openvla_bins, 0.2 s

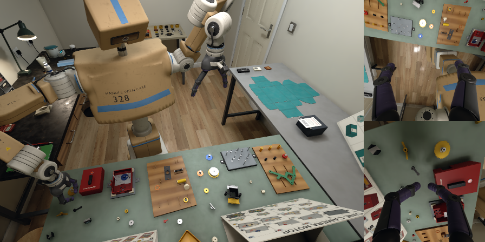R -493 334 783, 2 70 72, 8 -72 69, 15, tips 0 -16 146, 0 15 147. L 114 -131 703, 1 70 71, -92 28 -27, 126, tips 0 75 146, 0 -74 147. Base. Camera 888, -1 -70 -71

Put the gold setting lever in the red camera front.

95 152 121 128 136 137 33 128 128 128 128 128 128 128 128 128 128 128 128 255 128 128 128 128 128 128 128 128 128
